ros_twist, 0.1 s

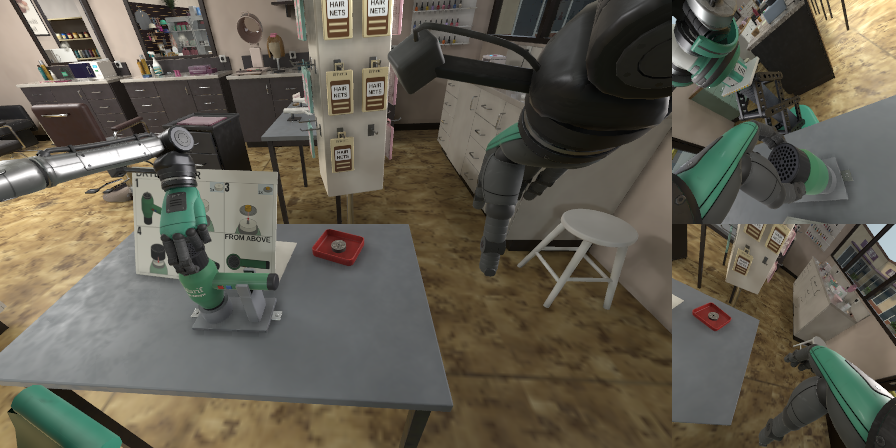R 425 -25 355, 0 0 -100, 100 0 0, 96, tips 15 -12 123, 21 106 124, 4 106 125, -13 107 122, -28 104 102. L 398 467 185, 0 0 -100, 81 59 0, 52, tips 21 -12 125, 22 -79 125, 5 -77 125, -10 -43 56, -22 -42 51. Base. Camera 144 34 543, 74 33 -59, 37 -93 -5

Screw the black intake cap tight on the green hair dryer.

right_twist: {linear: {x: 0.000, y: 0.000, z: 0.000}, angular: {x: 0.00, y: 0.00, z: 0.00}}
right_gripper: {position: 0.096}
right_thumb: {thumb_x: 0.000, thumb_y: 0.000, thumb_z: 0.000}
right_index: {index_x: 0.000, index_y: 0.000, index_z: 0.000}
right_middle: {middle_x: 0.000, middle_y: 0.000, middle_z: 0.000}
right_ring: {ring_x: 0.000, ring_y: 0.000, ring_z: 0.000}
right_little: {little_x: 0.000, little_y: 0.000, little_z: 0.000}
left_twist: {linear: {x: 0.000, y: 0.000, z: 0.000}, angular: {x: 0.00, y: 0.00, z: 0.00}}
left_gripper: {position: 0.053}
left_thumb: {thumb_x: 0.000, thumb_y: 0.000, thumb_z: 0.000}
left_index: {index_x: -0.001, index_y: -0.010, index_z: 0.000}
left_middle: {middle_x: 0.000, middle_y: 0.000, middle_z: 0.000}
left_ring: {ring_x: 0.000, ring_y: 0.000, ring_z: 0.000}
left_little: {little_x: 0.000, little_y: 0.000, little_z: 0.000}
cmd_vel: {linear: {x: 0.000, y: 0.000}, angular: {z: 0.00}}
